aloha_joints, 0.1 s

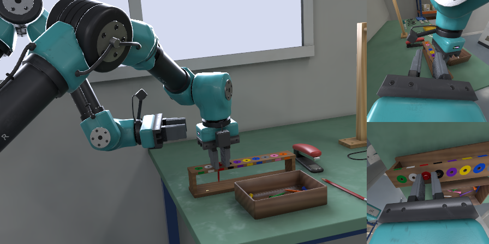R joints -26 57 75 -20 54 140, 718 41 929, 5 6 -100, 98 -20 4, 17. L joints -6 37 129 -24 -68 156, 661 129 1011, 87 -50 1, -48 -85 -22, 26. Camera 212 -814 1286, 42 87 -24, 89 -45 -9
[-0.110, 0.652, 2.244, -0.414, -1.186, 2.714, 0.28, -0.453, 0.995, 1.312, -0.348, 0.944, 2.440, 0.19]

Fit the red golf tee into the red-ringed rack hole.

[-0.110, 0.652, 2.244, -0.414, -1.186, 2.714, 0.28, -0.453, 0.996, 1.319, -0.348, 0.937, 2.443, 0.27]
